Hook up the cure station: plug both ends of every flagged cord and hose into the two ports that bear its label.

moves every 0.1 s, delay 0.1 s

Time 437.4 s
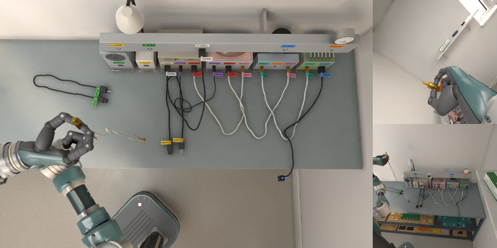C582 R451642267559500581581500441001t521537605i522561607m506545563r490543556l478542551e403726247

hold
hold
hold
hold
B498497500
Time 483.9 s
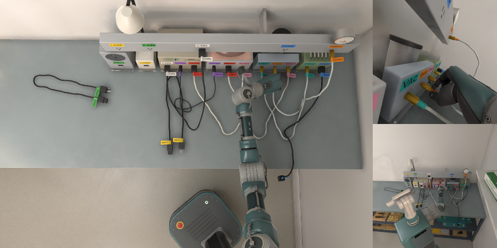C582 R601812344542579545584447515000t514538624i516557626m506544568r490540560l479540555e566783235

R496500513m500500497r500501498l500501498
R495501514
R494502515
R494503512m500501498r499501499l500501499
R494504512
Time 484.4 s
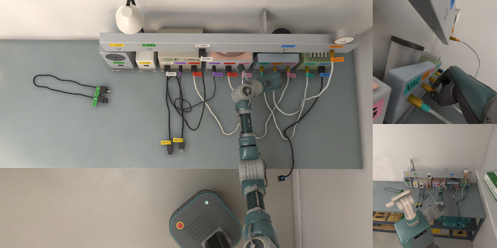C582 R601811346542579545584447514000t512539624i516557626m506544565r490541558l479541552e565780238

R493504512
R494504511m500500499r500501499l500501499
R497501507
R501499503
R501498503
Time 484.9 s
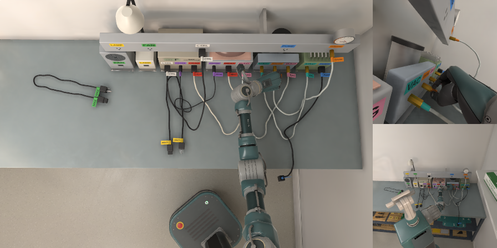C582 R601811346542579545584447514000t513539623i516558626m506545563r490542556l478542551e565780238

hold
R498499504
hold
hold
R498500500
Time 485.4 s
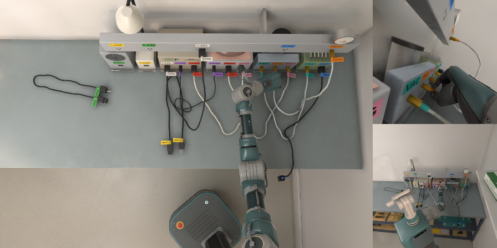C582 R601811346541579545584447515000t513539623i516558626m506545563r490542556l478542551e566782236

R499500497
hold
R499500500t503522491i504476489r500501500
Rt500508497i501491497
Rt500499500i499500500r500499500
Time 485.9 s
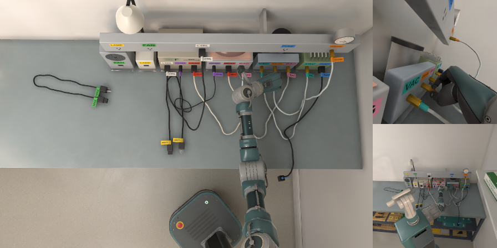C582 R601811345541579546584447515000t514539624i517558626m506545563r490542556l478542551e567783235

Rt500499500i499501500r500499500
Rt500498500i500501500
Rt500498500i500502500
Rt500494500i499505499m500500502r500500501l500499501
Rt501492500i500508499r500498503
Ri499508499m500499507r500499506l500499504
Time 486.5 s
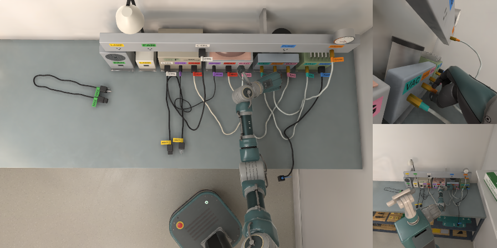C582 R601811346541579546584447516005t513533624i515562626m507545564r490542557l478542551e567783235

Ri500504500m500497506r500499504l501498506
R500497497i500500501m500499507r500500503
R496489490501499502500i500498500m500500505r500500502l500500503
R492481483503498505500t501499501r500500502l500500502
R493479478506497509500r500500502
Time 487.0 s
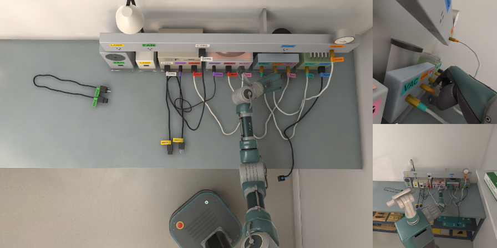C582 R600809343539579547585449516012t514528624i515567625m507543572r490540563l478540557e567784233

R496481476508495512500m500500501r500500502
R499485479507495514500r500500502l501500501
R501489483506497516500t500501500i500499500r500500502l501499501e507508484
R502492487504498517500t500505499i500497500r500500501
R503493489503498517500t500501500i500499501r500500501
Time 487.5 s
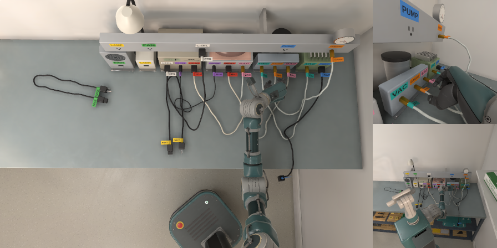C582 R597801334515580559594470517012t515528625i515567625m507543574r490540565l479539559e570793220

R503493489503498517500i500499500
R502494489503499517500
R502495491503500514500
R502496494502500510500
R501498496501500506500
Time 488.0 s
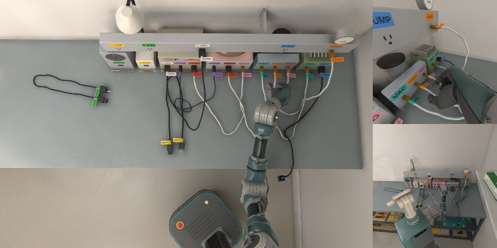C582 R598798329490577563598497518010t515529625i515565625m507543574r490540566l479539560e570794217

hold
hold
hold
B501505497
B502517489
B504533478
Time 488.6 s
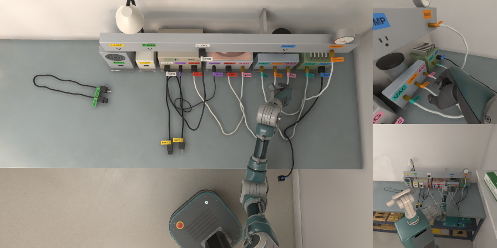C582 R598798329488576563598501518010t515529625i515565625m507543574r490540566l479539560e569795216

B506545469
B507549466
B507544470
B505531479
B502514491
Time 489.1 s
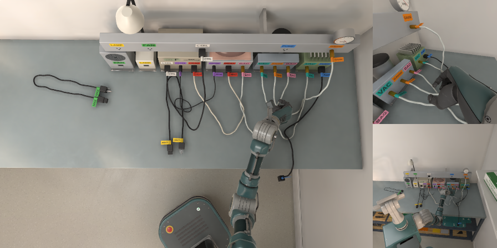C582 R597797309495576564600500508010t515529625i515565625m507543574r490540566l479539560e558795201

hold
hold
hold
hold
hold
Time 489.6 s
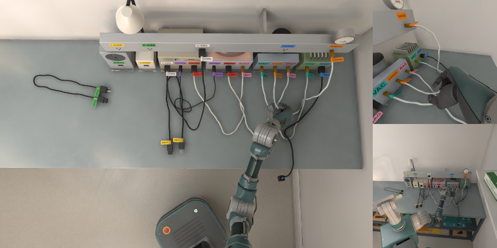C582 R599798308495577564600501506010t515529625i515565625m507543574r490540566l479539560e557794199

hold
hold
hold
hold
R503499485499500500500
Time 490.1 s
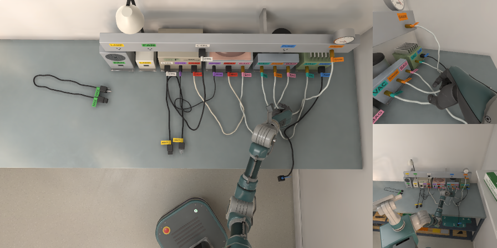C582 R598798307495576564600501506010t515529625i515565625m507543574r490540566l479539560e556795199

R507499471497500500500
R511499458496500500500
R514499452496501499500e509509468
R514499449495501499500e511508466
R514499448495500500500
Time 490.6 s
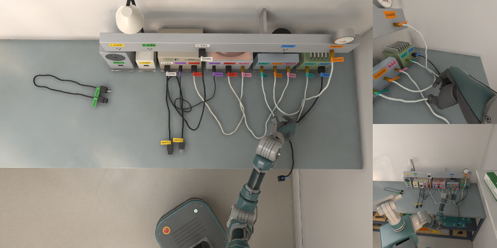C582 R602798291496580560600500506010t515529625i515565625m507543574r490540566l479539560e558798188

R514499448495500500500
R514499448495500499500
R514499449494500499500e508501465
R514500449494501500500e509500464
R515501449495501500500e506499463
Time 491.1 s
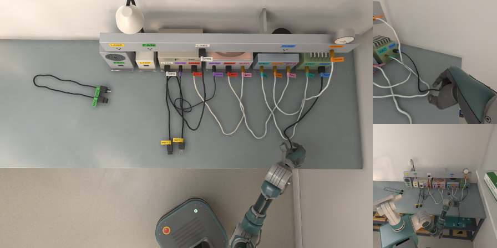C582 R610798263497585553600500506010t515529625i515565625m507543574r490540566l479539560e562801169

R514504449495500500500e502498461
R513507449495500499500e500496460
R513511451495501499500e497495460
R511522458495501500500e491494462
R508533465495500500500e493490460
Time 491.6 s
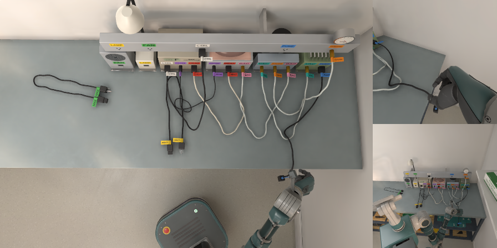C582 R618801236498589545600500504010t515529625i515565625m507543574r490540566l479539560e562800147

R505542473496500500500e503484456
R503545480497500500500e513480458
R502540485498500500500e517480468
R501529489498500500500e517483478
R500515494e511490489
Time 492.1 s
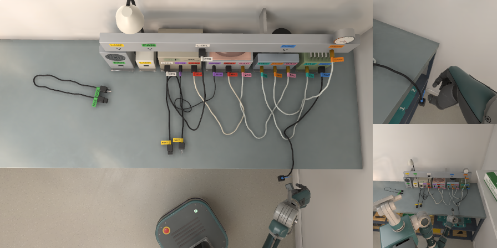C582 R621822222498592539600500504010t515529625i515565625m507543574r490540566l479539560e564791126

R499505498e505496497
hold
hold
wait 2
R499499501
R499499502
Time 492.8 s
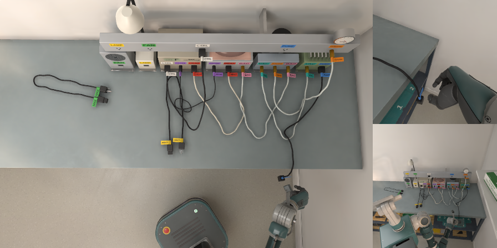C582 R622826220498593538600500504010t515529625i515565625m507543574r490540566l479539560e567788122

hold
hold
hold
R498504508e509499505
R498509516500500499500e516499510
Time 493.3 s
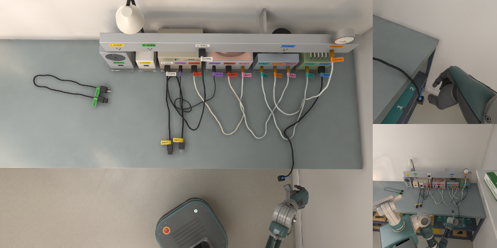C582 R622826221498593538600500504010t515529625i515565625m507543574r490540566l479539560e567789123

R499513522e514504517
R499513524
R498511520
R498508514
R498503507
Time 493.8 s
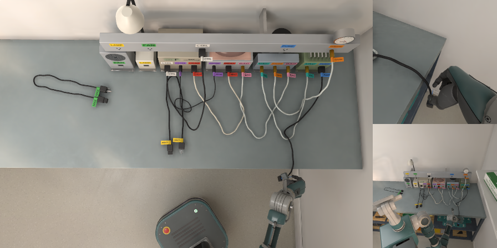C582 R621833232499593537600500504010t515529625i515565625m507543574r490540566l479539560e572791131

hold
R499500500
hold
Rt500503500i500498500
Rt500506500i500496500
hold
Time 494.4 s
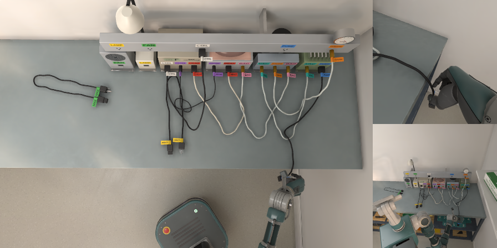C582 R621834233499593537600500504010t515529625i515565625m507543574r490540566l479539560e572792133

Rt500505500i500496500
Rt500505500i501496500
Rt500505500i501496500
Rt500505500i501496500
Rt500505499i500496500
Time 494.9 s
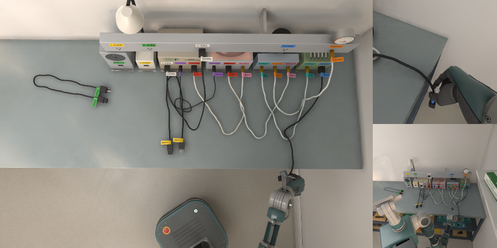C582 R621833233499593538600500504000t515538625i516558625m507543574r490540566l479539560e572792133

Rt500506500i500495500
Rt499507500i500495500
Rt500508499i501494499
Rt500508498i501492498
Rt501510497i502489497
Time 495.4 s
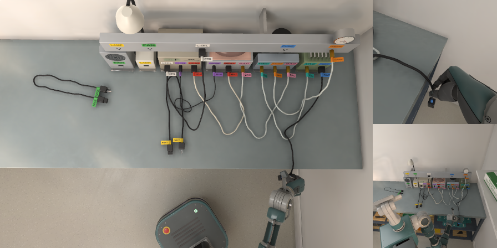C582 R621833233499593538600500504000t515540626i516558627m507543574r490540566l479539560e572792133

Rt501518494i503482494m500500498r500500498l500501498
Rt502526490i505475490m500500497r500500497l501500497
Rt502528490i505474490m500500497
Rm500500497r500500497l501500497
Rm500500497r500500497
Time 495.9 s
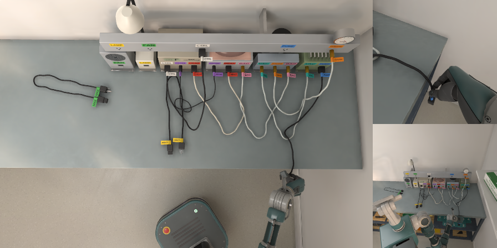C582 R621834233499593537600500504000t516540626i516554626m507543571r490540563l479539557e572792133

Rm500500497l500500497
Rt502528489i505475489m500500497r500500497l500500498
Rm500500497l500500498
Rm500500497r500501497l500501498
Rm500500497
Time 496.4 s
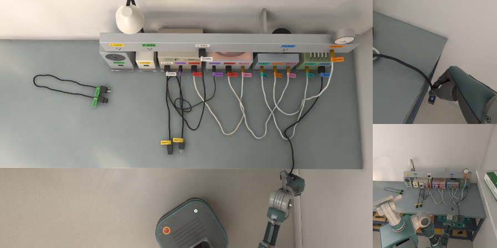C582 R621833233499593537600500504000t516541626i516555627m507544567r491540559l479539554e572792133

R499499500
R499492499m500501498r499501499l500501499
R499481499
R499470499501500500500m500501499l500501499e510494498
R499461499502500500500r500501499l500501499e513493498
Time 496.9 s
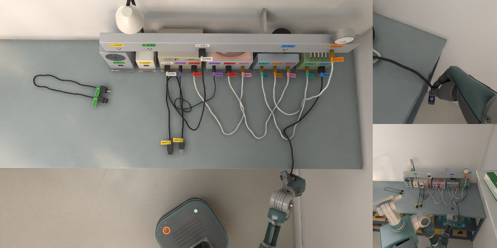C582 R621830233499593538600500504000t516541626i516555627m507544563r490541557l479541552e573791133

R499457499502500500500e513493500
R498456498r500501499e514494502
R498456499502500500500r500501499e515493503
R498456500502499500500
R493458502503496500500
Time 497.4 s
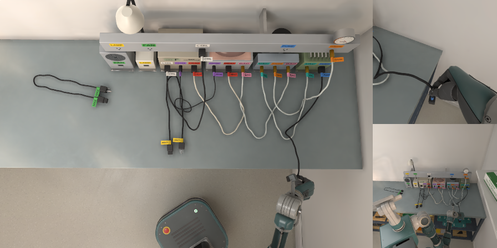C582 R621808232499591541600500504000t516541626i516555627m507545563r490542556l478542551e580788132

R487460506504493500500
R481463510505490500500e514493505
R477466513505487501500
R476470514505486501500
R475473514506485501500
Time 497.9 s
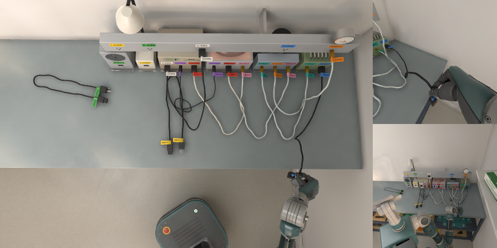C582 R614787236492588546598500519000t516541626i516555627m507545563r490543556l478542551e587784135

R475480514506485502500
R475488514505485502500
R475494514505486502500
R475499514506486503500e499501499
R475502513506485503500
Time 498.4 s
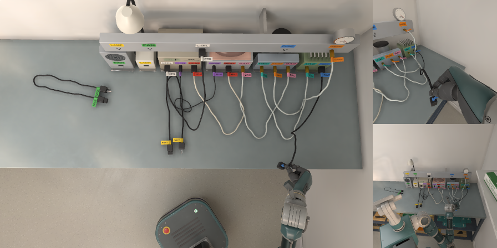C582 R599778245474582550589500546000t516541626i516555627m507545563r490543556l478542551e589784138

R475503513505485503500
R475502514505486504500
R475502514504486504500
R474502514504486504500
R474502514504485504500
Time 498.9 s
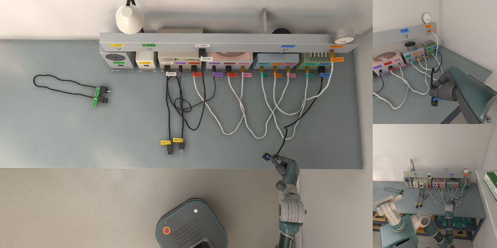C582 R586779252457576548575500567000t516541626i516555627m507545563r490543556l478542551e589784139

R475503514504485504500
R475502514504486504500
R477501513504487504500
R481502511503489504500
R487501507501493502500
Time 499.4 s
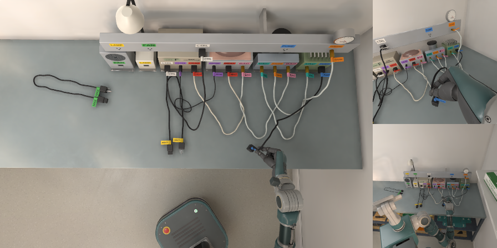C582 R572780260438569539553500585000t516541626i516555627m507545563r490543556l478542551e592784145

hold
hold
R499499499501500500500
hold
hold
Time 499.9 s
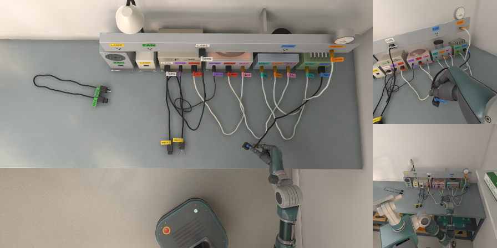C582 R570780261436568536549500587000t516541626i516555627m507545563r490543556l478542551e592784146

hold
R499501504500504500500
R498502509500507500500
R497503513500509500500
R497503514500509499500
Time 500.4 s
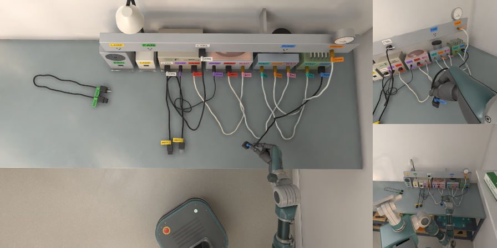C582 R570781263438567541555500584000t516541626i516555627m507545563r490543556l478542551e589787149

R498503514499510499500
R498503514499510499500
R497503514500510499500
R497504514500510499500e489508515
R497505513500510500500
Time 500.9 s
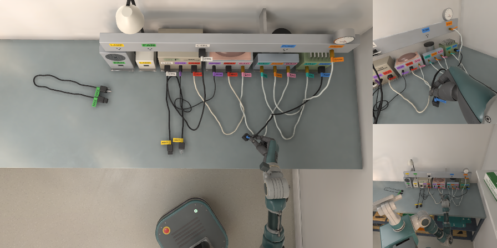C582 R569783271446568549568500573000t516541626i516555627m507545563r490543556l478542551e584791156

R498506510500510500500
R498511504501510501500
R498514498502509501500
R499515490503508502500
R500514484505508503500e484504473
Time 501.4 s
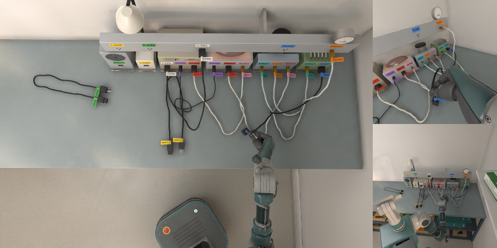C582 R569788276456567559580500560000t516541626i516555627m507545563r490543556l478542551e575797159

R501515479505508503500e492498465
R501515476505507503500e494495461
R501514474506507503500e492493460
R500515475506506503500e490492462
R500517477505505503500e490491466
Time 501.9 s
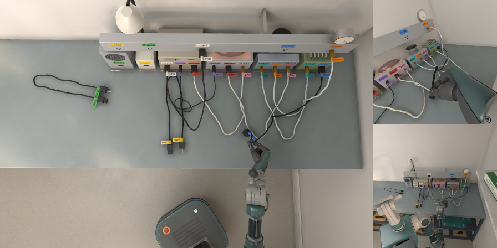C582 R570795265461559571588500548000t516541626i516555627m507545563r490543556l478542551e568796140

R501519480505505502500e491490470
R501521481504504502500e491490473
R501521482504503502500e490491477
R501520484504503502500e490492481
R500517486503503501500e491493485
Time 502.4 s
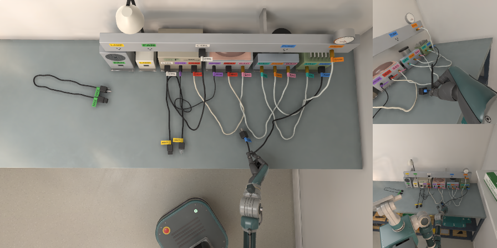C582 R571805254465551579591500541000t516541626i516555627m507545563r490543556l478542551e562791124

R499511492e495496492
hold
hold
hold
hold
